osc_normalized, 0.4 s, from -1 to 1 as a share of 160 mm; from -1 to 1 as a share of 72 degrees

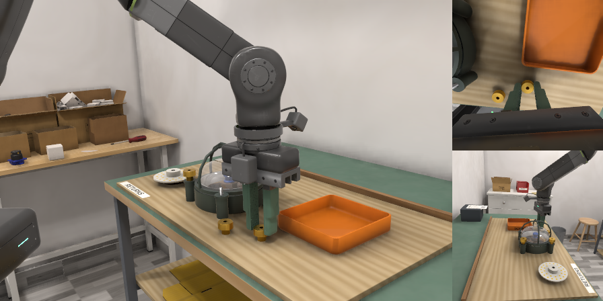R 611 -23 36, 0 0 -100, 78 -63 0, 23. Camera 616 -608 298, -9 97 -24, 100 8 -5

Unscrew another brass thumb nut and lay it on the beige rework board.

[0.000, -0.004, 0.000, 0.000, 0.000, 0.000, 0.30]
